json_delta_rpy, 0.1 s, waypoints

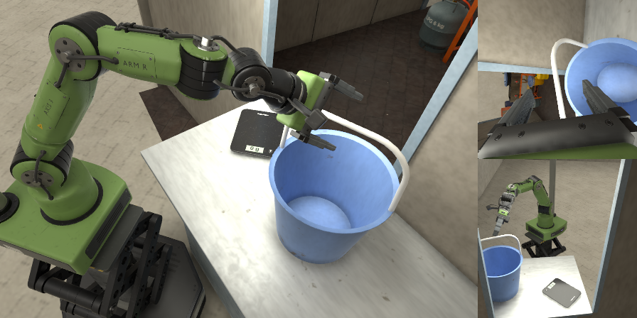R 213 -580 1163, 40 -72 -58, -65 23 -73, 94. Camera -286 -545 1608, 60 20 -77, 31 -95 0

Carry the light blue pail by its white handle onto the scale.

{"arm": {"position": {"x": 7.8, "y": -15.6, "z": -12.5}, "rotation": {"roll": 0.2, "pitch": -0.3, "yaw": 0.2}}}
